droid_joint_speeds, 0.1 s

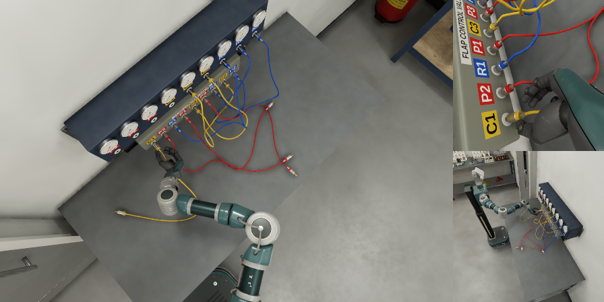R joints 99 62 -111 98 -145 66 26, 677 -398 168, 97 -3 -24, -18 -76 -63, 26, tips 15 26 124, 23 67 125, 6 67 125, -10 40 66, -21 39 60. Torso joints 676. Base. Camera 321 -393 1322, 16 -15 -97, -69 -72 0

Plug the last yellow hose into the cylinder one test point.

[-0.29, 0.28, 0.30, 0.06, -0.07, -0.69, 0.87, 0.73, 0.000, 0.000, 0.000, 0.000, 0.000, 0.000, 0.000, 0.000, 0.000, 0.000, 0.000, 0.000, 0.000, 0.000, 0.000, 0.003, 0.000, 0.000, 0.00]
